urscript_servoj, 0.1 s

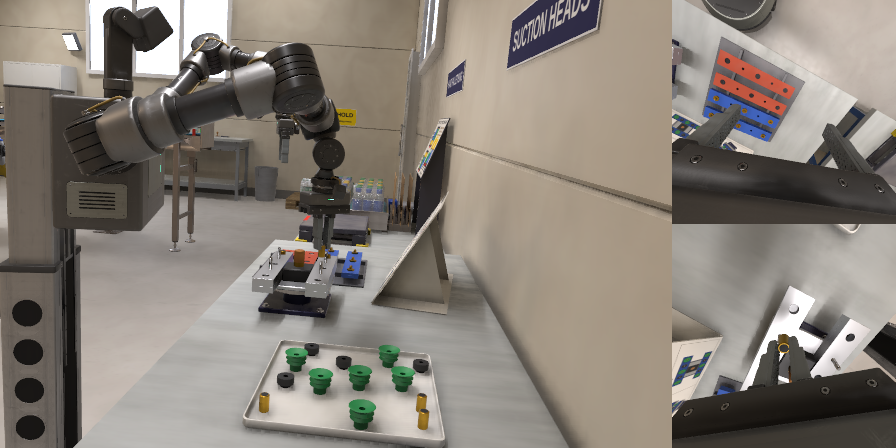R joints 114 14 -114 99 -69 20 59, 522 -116 170, 0 -1 -100, -90 -43 0, 14. L joints -26 138 30 104 -72 39 134, 463 432 325, 0 0 -100, 0 100 0, 110. Torso joints 700. Base. Camera 328 -1397 450, 17 97 -18, 98 -16 7
servoj([1.9936, 0.2360, -1.9919, 1.7346, -1.1987, 0.3562, 1.0359]) # right
rq_move(222) # right
servoj([-0.4555, 2.4067, 0.5301, 1.8168, -1.2649, 0.6783, 2.3396]) # left
rq_move(0) # left
set_torso([0.700])
set_base([0.000, 0.000, 0.0000])

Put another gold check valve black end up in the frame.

servoj([1.9639, 0.1039, -2.0071, 1.5957, -1.1650, 0.3803, 1.0348]) # right
rq_move(255) # right
servoj([-0.4569, 2.4092, 0.5318, 1.8153, -1.2646, 0.6803, 2.3409]) # left
set_base([0.000, 0.000, -0.0002])
